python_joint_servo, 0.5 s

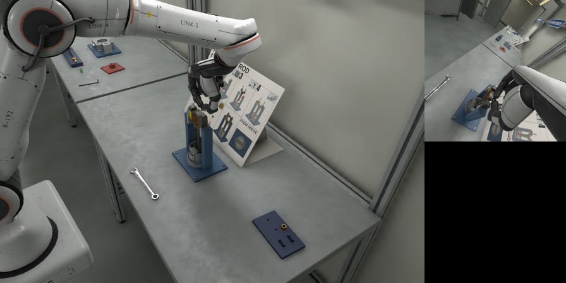R joints 9 25 85 -115 -90 102, 634 47 237, 1 0 -100, 11 99 0, 0, tips 24 51 154, 26 79 157, 9 63 91, -14 60 82, -31 58 74. Torso joints 530. Base. Camera 127 -633 778, 49 62 -62, 78 -62 0
arm.servo_j([0.153, 0.440, 1.484, -2.004, -1.564, 1.775])
arm.gripper.move(0.000)
arm.move_thumb(0.024, 0.051, 0.154)
arm.move_index(0.026, 0.079, 0.157)
arm.move_middle(0.009, 0.063, 0.091)
arm.move_ring(-0.014, 0.060, 0.082)
arm.move_little(-0.031, 0.058, 0.074)
torso.move(0.530)
base.move(0.000, 0.000, 0.000)

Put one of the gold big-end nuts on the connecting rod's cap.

arm.servo_j([0.153, 0.444, 1.488, -2.007, -1.554, 1.766])
arm.move_thumb(0.024, 0.053, 0.153)
arm.move_index(0.027, 0.075, 0.155)
arm.move_ring(-0.014, 0.060, 0.081)
arm.move_little(-0.030, 0.058, 0.074)
